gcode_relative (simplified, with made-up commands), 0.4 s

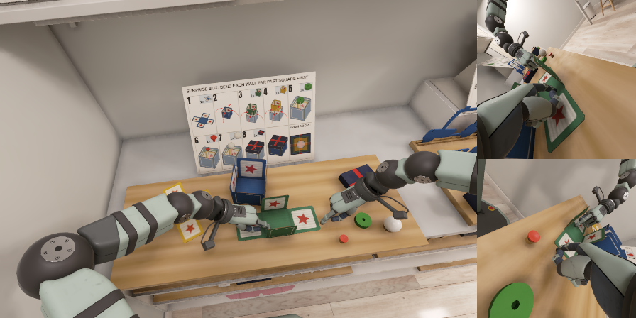R 435 -164 32, 0 -7 -100, 0 100 -7, 0, tips 28 65 80, 24 92 102, 4 34 54, -8 31 50. L 438 100 20, 0 -14 -99, -1 99 -14, 0, tips 28 -66 79, 24 -94 101, 5 -34 54, -9 -31 49. Base. Camera 165 133 715, 61 -4 -79, -12 -99 -5

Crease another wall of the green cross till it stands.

T1 G91 G1 X0.3 Y6.9 Z-4.4 A2.6 B-0.1 C0.0 S0.0
T2 G91 G1 X0.1 Y-0.8 Z-1.3
